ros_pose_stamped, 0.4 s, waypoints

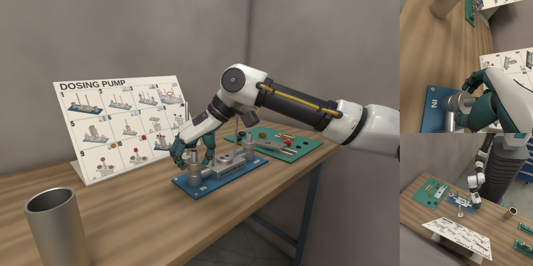R 511 -302 892, 16 -19 -97, 77 63 0, 45, tips 15 16 124, 24 77 125, 6 77 125, -10 40 66, -21 39 59. Base. Camera 282 106 1133, 43 -84 -33, -89 -46 -1
pose: {position: {x: 0.5111, y: -0.3021, z: 0.8920}, orientation: {x: 0.425, y: 0.896, z: -0.054, w: 0.115}}
gripper: {position: 0.0454}
thumb: {thumb_x: 0.0150, thumb_y: 0.0165, thumb_z: 0.1241}
index: {index_x: 0.0239, index_y: 0.0767, index_z: 0.1250}
middle: {middle_x: 0.0063, middle_y: 0.0770, middle_z: 0.1255}
ring: {ring_x: -0.0100, ring_y: 0.0400, ring_z: 0.0657}
little: {little_x: -0.0214, little_y: 0.0392, little_z: 0.0593}
base: {forward: 0.0000, left: 0.0000, turn_left: 0.000}

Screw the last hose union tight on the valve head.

pose: {position: {x: 0.5119, y: -0.3032, z: 0.8911}, orientation: {x: 0.426, y: 0.896, z: -0.052, w: 0.113}}
gripper: {position: 0.0449}
thumb: {thumb_x: 0.0149, thumb_y: 0.0169, thumb_z: 0.1241}
middle: {middle_x: 0.0058, middle_y: 0.0775, middle_z: 0.1255}
ring: {ring_x: -0.0100, ring_y: 0.0404, ring_z: 0.0659}
little: {little_x: -0.0210, little_y: 0.0391, little_z: 0.0594}
base: {forward: 0.0000, left: -0.0001, turn_left: 0.000}
